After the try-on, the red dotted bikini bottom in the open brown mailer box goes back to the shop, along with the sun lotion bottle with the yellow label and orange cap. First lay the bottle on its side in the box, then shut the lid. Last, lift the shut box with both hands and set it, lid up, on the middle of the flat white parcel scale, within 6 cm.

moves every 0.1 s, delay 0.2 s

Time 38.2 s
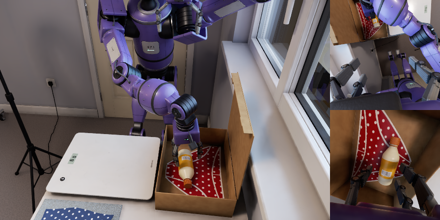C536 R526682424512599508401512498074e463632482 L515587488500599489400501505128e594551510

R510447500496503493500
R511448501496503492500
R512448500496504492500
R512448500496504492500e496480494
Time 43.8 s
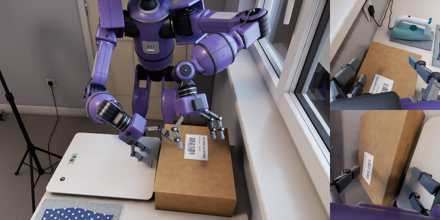C536 R499680427575566493434575507128e421669504 L533653405523577441409496459128e585578486

R508503499 L524524497
R509503499 L529529497500499500500
R509504499 L532532497500499500500
R509504499 L533531496e510509507
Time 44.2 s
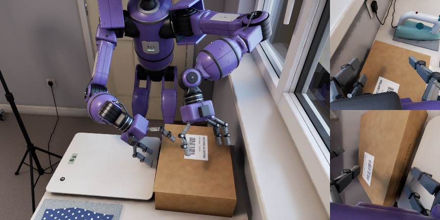C536 R501680427575566493434575507128e422669503 L540661404524577441409496458128e588581487

R509504499 L533526496500499501500
R509503499 L531520497
R510502499 L520519499500502503500
R509503499 L508521501500505505500
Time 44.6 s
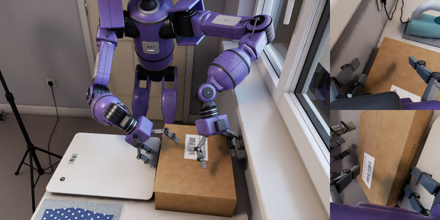C536 R505682426575566493434575507128e424669503 L554673403524578442410496457128e592586490

R507503499 L500519502501505505500
R506502499 L497514502501504504500
R508501499 L493507502
R510501499 L491502501
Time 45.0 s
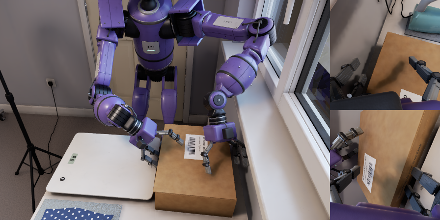C536 R509683426575566493434575507128e427669502 L558681403517579441408491462128e596589493

R510500499 L491500501
R510499500 L490499501
R508495500 L489495501
R506489500 L488490501
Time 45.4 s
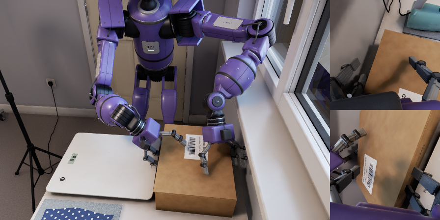C536 R511684425573568493433574507128e428668501 L556683404515579441407491464128e596590493

R505481501 L488483501
R503476501 L487479502
R501475502e502497498 L484479502
R499477501 L482481502
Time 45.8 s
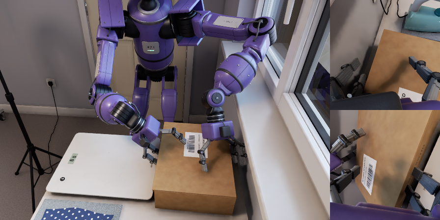C536 R511680425573568493432573508128e428667500 L555678404514579441407491465128e596589494

R498482501 L482485502
R499487502 L483490502
R503491502 L486495502
L490498501
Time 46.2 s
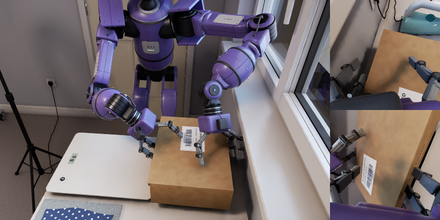C536 R507673426573568493432573507128e426665498 L551671404514579441407491466128e596585494

hold
hold
R496494502 L480496503500497505500e493496494
R484492503 L468494504500497508500
R471491505 L455491505501497510500
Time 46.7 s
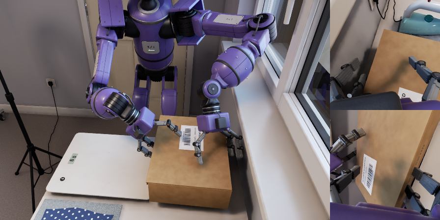C536 R506672426573568493432573508128e425665498 L550671404514579441407491466128e596585494

R463490506 L447490507502497512500
R459491506e476504511 L443490507502498513500
R459493506e477504512 L443492507501498513500
R459495506e477503513 L443494507501497513500
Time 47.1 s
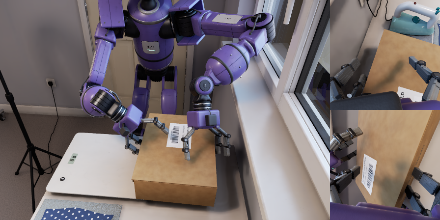C536 R492670427573568493432573508128e416665501 L536668405505581442408481465128e593584491

R458496506e476502513 L443496508502497513500
R458498506e477501513 L442497508502498512500
R459499506e478501513 L442498508501498510500
R459499506e479500513 L441499508
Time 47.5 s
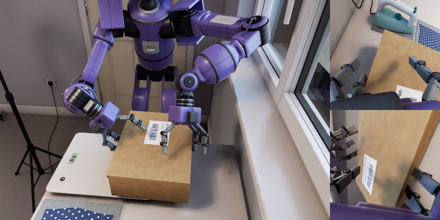C536 R473669429573568493432573508128e404666506 L518666407495582443412469464128e586585485

R459500506e480499513 L441500509
R459499506e479496513 L440500508
R460500506e472491514 L442500508
R464503505e474491514 L446502508
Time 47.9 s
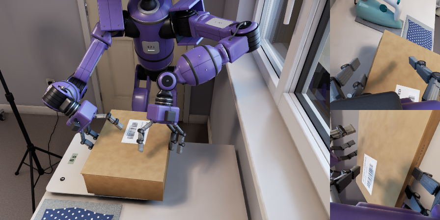C536 R452670432573568493432573508128e393665512 L498666409489582443414464464128e575588477

R471505504 L452505508
R485508503 L466509506
R498511501 L479511504
R506511500 L487510503
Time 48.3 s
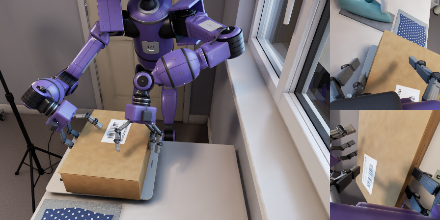C536 R431672434573568493432573508128e382660517 L476668412489582443414464464128e559590470

R507508500 L489507503
R508503500 L490503503
hold
hold
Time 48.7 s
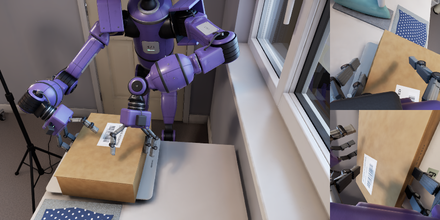C536 R428677435572569493432573508128e381661519 L473673412489582443414464464128e556594468

R502499500 L496500503e500500500
R495498501 L502499502e506498502
R486497503 L511496501
R478495505 L519492501
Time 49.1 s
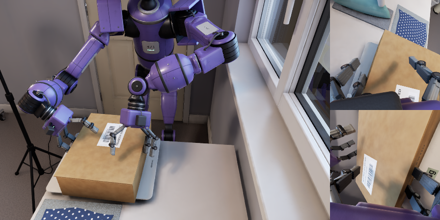C536 R427677435572569493432573508128e381661519 L473673412489582444414464464128e556593468

R473486509e479487509 L520481507
R472475513e473481512 L518468512
R472470517e469475515 L515462515
R474471517500500500500e474477514 L514463515
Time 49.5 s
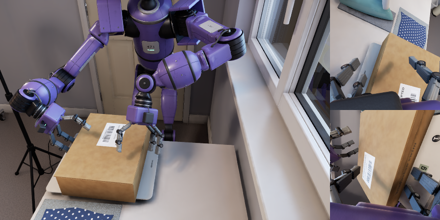C536 R419674437575566493434575507128e376658522 L479669414487581443416461463128e563591471

R478476513e482483510 L512470513
R484482509e487485507 L509478509
R492491505e492490504 L504488504
R497497501
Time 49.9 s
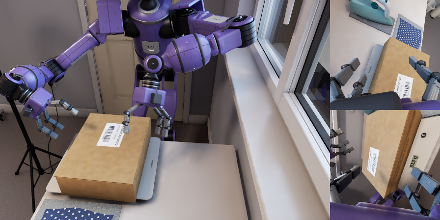C536 R409663443574566492434575507128e365649528 L485655419487581443416460463128e572581477

hold
hold
hold
hold
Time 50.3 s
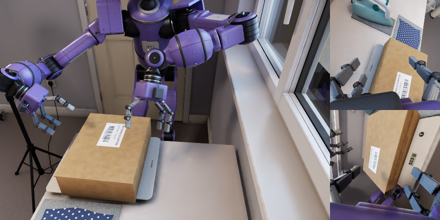C536 R405659445575566493434575507128e363646529 L486651421487581443416461462128e573580478

hold
hold
hold
hold
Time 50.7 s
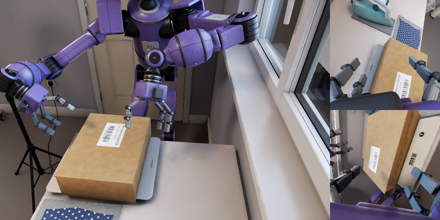C536 R406659445575566493434575507128e363646529 L486651421487581443416461462128e573580478

hold
hold
hold
hold
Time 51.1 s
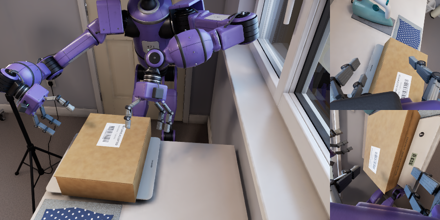C536 R406659445575566493434575507128e363646529 L486651421487581443416461462128e573580478

done
